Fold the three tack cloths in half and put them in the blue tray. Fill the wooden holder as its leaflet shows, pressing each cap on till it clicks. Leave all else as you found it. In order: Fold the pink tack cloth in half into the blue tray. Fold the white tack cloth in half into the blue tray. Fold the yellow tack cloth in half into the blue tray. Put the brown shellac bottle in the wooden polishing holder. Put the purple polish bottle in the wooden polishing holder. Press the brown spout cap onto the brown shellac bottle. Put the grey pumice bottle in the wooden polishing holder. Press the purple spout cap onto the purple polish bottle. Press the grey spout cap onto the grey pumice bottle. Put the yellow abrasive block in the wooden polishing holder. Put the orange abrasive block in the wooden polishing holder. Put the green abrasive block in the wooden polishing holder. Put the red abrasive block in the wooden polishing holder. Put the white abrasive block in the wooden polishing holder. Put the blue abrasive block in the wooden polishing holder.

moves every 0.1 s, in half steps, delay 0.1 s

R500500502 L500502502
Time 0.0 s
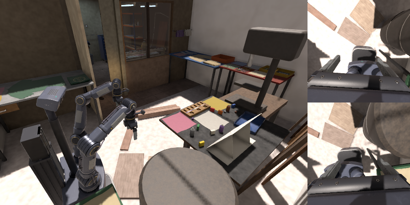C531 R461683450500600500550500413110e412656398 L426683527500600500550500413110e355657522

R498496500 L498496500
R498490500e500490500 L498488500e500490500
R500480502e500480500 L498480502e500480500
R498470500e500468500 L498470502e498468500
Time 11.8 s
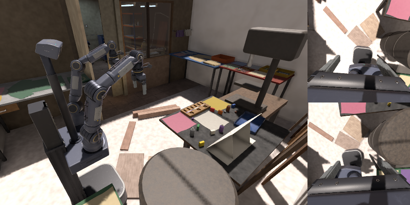C531 R475619487504600506558502419110e428595433 L417620573504600501564498423110e354596551

hold
L504500500
hold
hold
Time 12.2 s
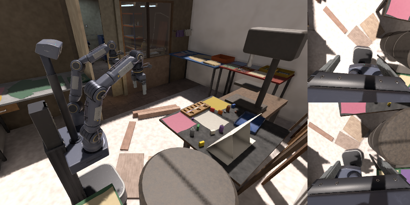C531 R475619487504600506558502419110e428595433 L417620573504600501564498423110e354596551

hold
hold
L506502500
R504504500500500500496 L504502500500502500496
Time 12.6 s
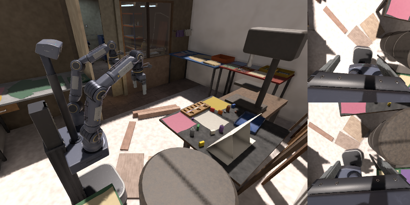C531 R475619487504600506558502419110e428595433 L417620573504600501564498423110e354596551

R500510506500488500500 L502508498500512500500
R495518512500474500493 L502518498500526500493
R493524518498464500500 L502524498500534502500
R493526518498462500496 L502524496500538502494
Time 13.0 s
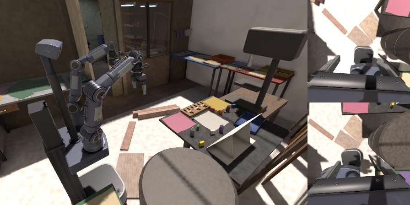C531 R474621488504600506565502424103e427595433 L417622573505600501557498418105e352596551

R493526520498464500500 L502522494502536500500
R491526517498464500497 L500524496502536500496
R491526519498462500500 L500524496500536502500
R491526519498462500496 L500524496500538502496
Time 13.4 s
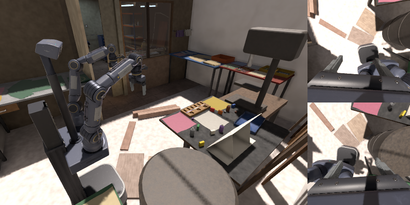C531 R471626491503600505583501444096e427595432 L416627572504600500533499406095e349596551

R493526518498464500500 L502522496500536500500
R493524518498464500496 L502522496502536500497
R491524517498464500500 L502524496502536500500
R491524517498464500496 L502524496500536500496
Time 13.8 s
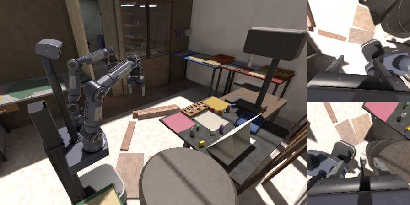C531 R468631495502600504596499471088e427595433 L415632571503600500504500400088e346596552

R491526519498462500500 L500524496500538502500
R493524520498462500497 L500522496502536502496
R493526518498464500500 L502522496502536500500
R493526518500464500496 L502524496500536500497
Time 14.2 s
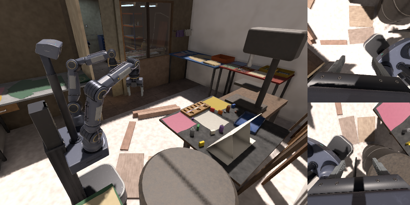C531 R466636499502600503600499499081e428595434 L415637570503600500477500403080e344596552

R491526517498464500500 L500524496500536502500
R493524518498464500496 L500524496500536502496
R493526520498464500500 L502524498502536500500
R493524518498464500497 L500522496502536500496
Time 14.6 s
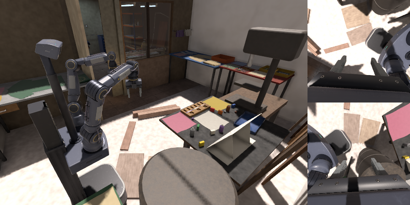C531 R463640502501600502598498522073e429595435 L414641569502600499455500411073e343596552

R491524517498464500500 L500522496500536500500
R491524519498464500496 L500524498500536502497
R493524518498464500500 L502524496500536502500
R493526518498464500500 L502522496502536500500
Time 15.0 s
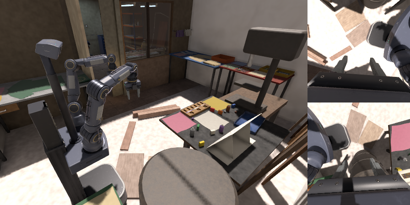C531 R460645507502600500587498550066e430595437 L413646568502600499431501428066e342596553

R495518512500476500500 L502516498500524500500
L504506498500510500500
hold
hold
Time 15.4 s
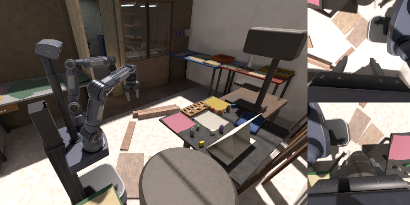C531 R459647508502600500579498561066e430595437 L413649568501600499421501439066e341596553

R504504498500500500500 L504502498500500500500 B500500500
hold
hold
hold
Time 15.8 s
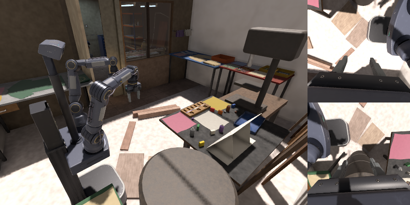C531 R463649506501600500579499561066e429595436 L417650565500600500420500440066e339596552

hold
L508502497
B499500496
B495501486
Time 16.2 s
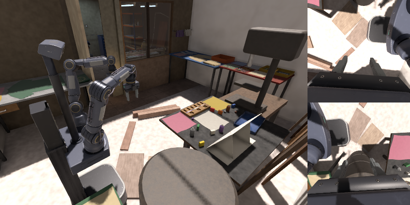C531 R459648508502600500579498561066e429595437 L413649567502600499421501439066e337595552

R502500500 B489504472
B482505457
B475505443
B471506435
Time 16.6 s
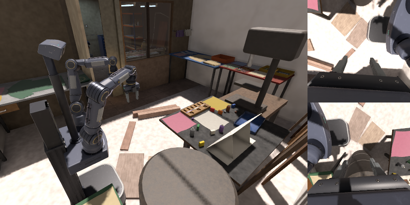C531 R457648499502600500584499554066e417595428 L416649562501600499416500446066e338595552

L498498496 B467508427
B466510424
B465512421
B466513423
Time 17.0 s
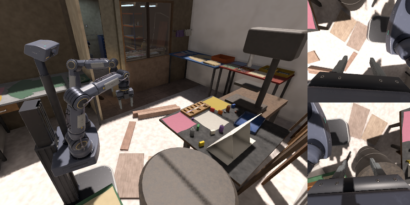C531 R449648476502600500593499538066e399595415 L420649545501600499407501463066e341595551

B467513423
B469513426
B472512432
B476510442
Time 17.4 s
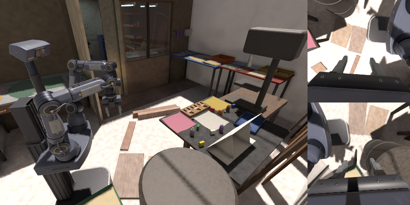C531 R431648450502600499599498514066e365595403 L420649524501600499401501486066e345595549

B480508452
B485505464
B490503477
B496502490
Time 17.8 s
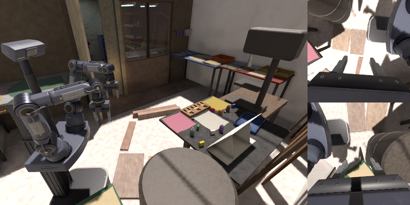C531 R420648440502600499600498502066e352595400 L418649515501600499400501499066e347595548

B499507498
B500518501
B500531501
B500542500
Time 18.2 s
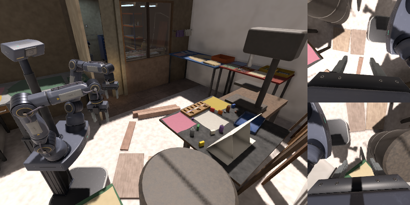C531 R419648442502600500600498500066e350595407 L418649517501600499400501500066e347595554

B500552500
B500559500
B500565501
B500567501
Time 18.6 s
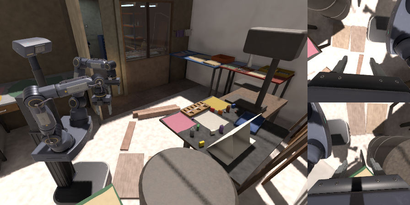C531 R418648465502600499600498500066e350595431 L418649540501600499400501500066e347595579

B500565500
B500562500
B500556500
B500549501
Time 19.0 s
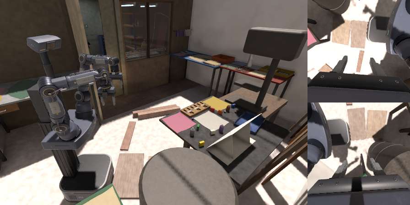C531 R418648490502600499600498500066e349595451 L418649565501600498400501500066e347595599

B500537500
B500526500
B500513500
hold
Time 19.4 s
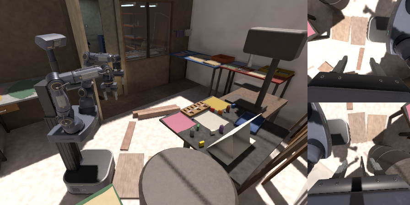C531 R418648507502600499600498500066e349595469 L418649582501600498400501500066e347595617

hold
hold
hold
hold
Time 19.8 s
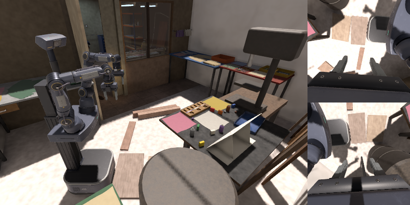C531 R418648506502600499600498500066e349595469 L418649582501600499400501500066e347595616

hold
hold
B502500500
B509500500
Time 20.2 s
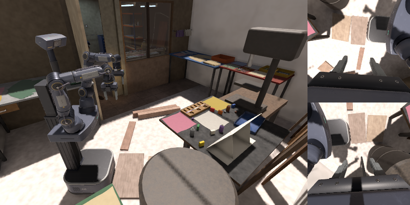C531 R418648507502600499600498500066e349595469 L418649582501600499400501500066e346595616

B522500500
B536500500
B548500499
B556500499
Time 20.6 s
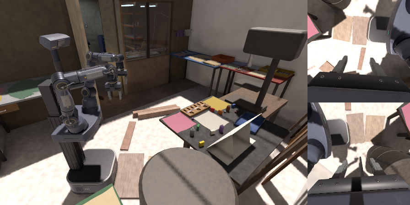C531 R429647507501600499600499500066e360595469 L429649582500600499400500500066e357595616

B575500501
B603500502
B628499501
B648498501
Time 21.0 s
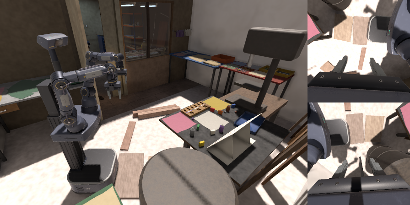C531 R426646507503600499600497500066e362595470 L425647582502600499400502501066e360596616

R518510499 L518510499 B498499500
hold
hold
hold
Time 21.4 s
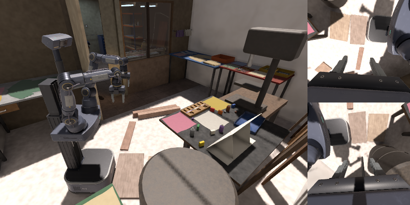C531 R426652508498600499600502500066e355596472 L425653583497600499400497500066e353596616

hold
hold
hold
hold
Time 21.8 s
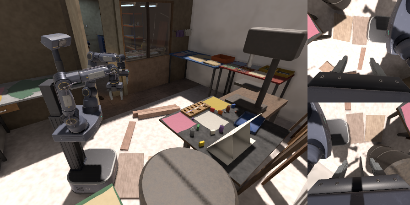C531 R427647507502600499600498500066e360595469 L426648582501600498400501500066e358595616

hold
hold
B500500500
hold
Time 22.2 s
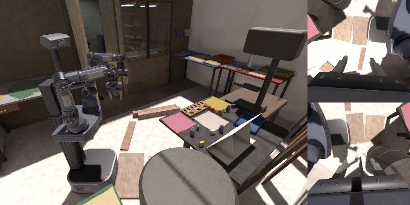C531 R427647507502600499600498500066e360595469 L427648582501600499400501500066e358595616

hold
hold
hold
hold
hold
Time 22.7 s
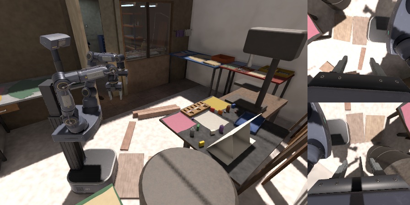C531 R427647507502600499600498500066e360595469 L427649582501600499400501500066e357595616

hold
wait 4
B505501500
B515501500
B530500500
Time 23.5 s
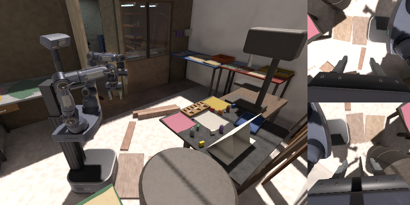C531 R426647507502600499600498500066e360595469 L426648582501600499400501500066e358595616

B550500500
B575500500
B602500501
B628502500
